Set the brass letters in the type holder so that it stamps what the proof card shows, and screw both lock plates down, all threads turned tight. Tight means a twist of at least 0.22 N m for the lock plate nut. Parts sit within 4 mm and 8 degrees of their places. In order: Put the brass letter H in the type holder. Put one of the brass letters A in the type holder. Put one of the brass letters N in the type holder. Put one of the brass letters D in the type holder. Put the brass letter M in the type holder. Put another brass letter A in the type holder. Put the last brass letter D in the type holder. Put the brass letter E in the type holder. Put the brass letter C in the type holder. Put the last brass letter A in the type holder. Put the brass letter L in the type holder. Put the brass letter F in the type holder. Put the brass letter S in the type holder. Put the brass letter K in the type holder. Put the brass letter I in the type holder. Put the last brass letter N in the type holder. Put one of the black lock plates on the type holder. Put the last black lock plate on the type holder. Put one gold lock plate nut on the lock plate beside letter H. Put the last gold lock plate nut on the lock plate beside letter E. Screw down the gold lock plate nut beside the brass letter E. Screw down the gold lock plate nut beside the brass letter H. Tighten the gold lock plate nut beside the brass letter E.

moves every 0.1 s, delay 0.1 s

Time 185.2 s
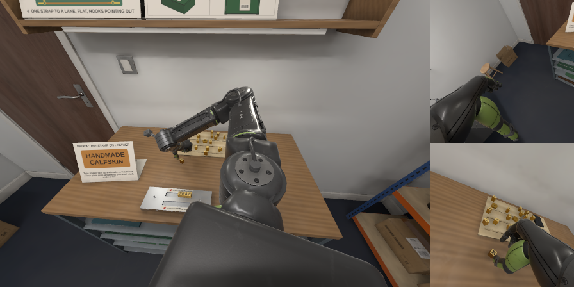C542 R459635376488599506533498594020t515522624i515571625m506543572r490539562l479539558e526559360 L393557176501600500593499464096t515512623i521394624m504394625r487393622l472396602e440552109 E430542

R500502502500468493500r500500502
R500502501501468493500
R500502501501468493500r500501501
R500502501502468493500r500501501
R501503500503468493500
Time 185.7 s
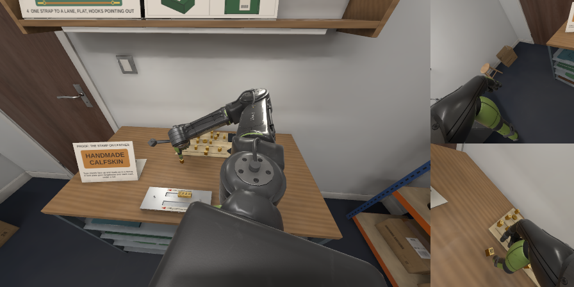C542 R460636377501600501473499596021t515522624i515571625m506543574r490539565l479539559e538559358 L393557176501600500593499464096t515512623i521394624m504394625r487393622l472396602e440552109 E430542

R501503500504468493500
R501502500505470494500
R500502499504474495500
R500501500503481497500e509502496
R501500500502488499500
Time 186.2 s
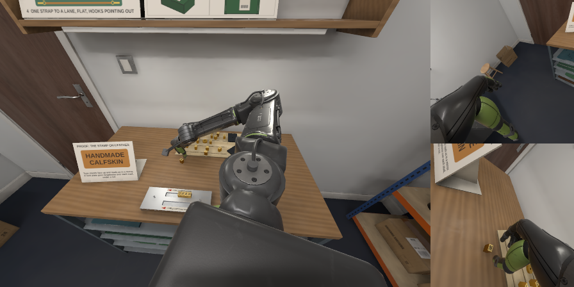C542 R460638377510599511425500566021t515522624i515571625m506543574r490540566l479539560e544559356 L393557176501600500593499464096t515512623i521394624m504394625r487393622l472396602e440552109 E430542

R501500500501494499500
hold
hold
hold
R497507496t500504501i500495500
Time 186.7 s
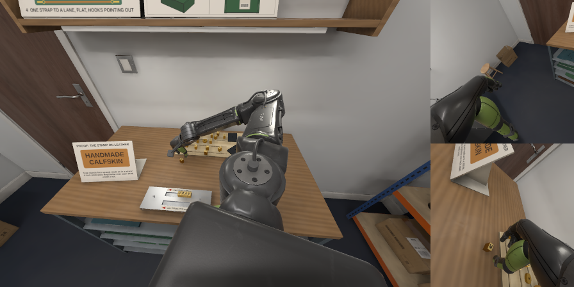C542 R460638377511598514418500557021t515522624i515571625m506543574r490540566l479539560e546559355 L393556176501600500593499464096t515512623i521394624m504394625r487393622l472396602e439552109 E430542

R495514493
R496516495t500504500i500495500
R498514497500499500500t500505500i500495500
R499509498t500505500i500495500
Rt499504500i500494500
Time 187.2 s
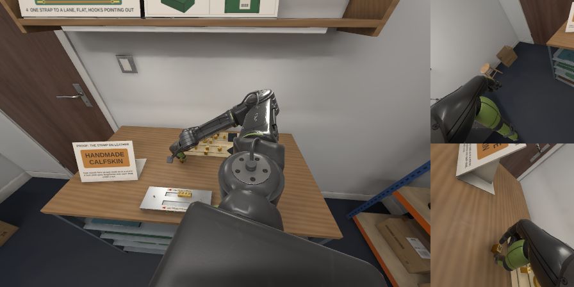C542 R459645375510598514418500557011t515528625i515565626m506543574r490540566l479539560e541560357 L393556176501600500593499464096t515512623i521394624m504394625r487393622l472396602e439552109 E430542

Rt499505500i500494500
Rt500505500i501494500
Rt500502499i500497499
R500498500t501506498i501493497m500500499r500500499l500500499
R500493500t501510497i501489496m500500497r500500497l501500497
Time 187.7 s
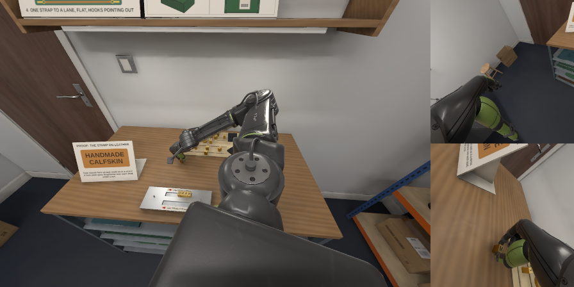C542 R459645375510598514418500557007t515530625i515560626m506543574r490540566l479539560e541560357 L393556176501600500593499464096t515512623i521394624m504394625r487393622l472396602e439552109 E430542

R500485500t501513496i502489496
R501475498500501500500m500500497r500500497
R500468492500504499500m500500497r500500497l500500498
R501472476499515498500m500500497l500500498
R501483459497525497500i502488496m500500497r500500497l500500498
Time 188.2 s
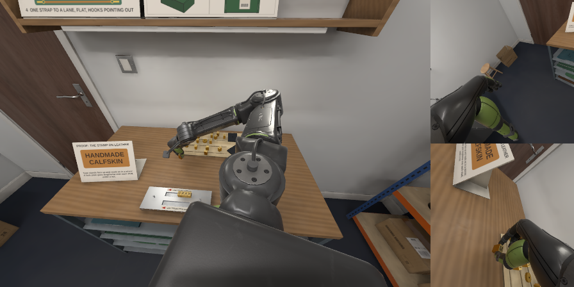C542 R459634373512598513421501562005t515532624i516560625m506544570r490540561l479539556e544559355 L393556176501600500593499464096t515512623i521394624m504394625r487393622l472396602e439552109 E430542

R500491450497531497500m500500497r500500497l501501498e461497512
R501497447497534497500e448494512 Le503497499
R502499446496534498500t502511497m500500497r500501498l500501498e440495510
R503500447496534498500e439498505
R504502449496533498500e439500499
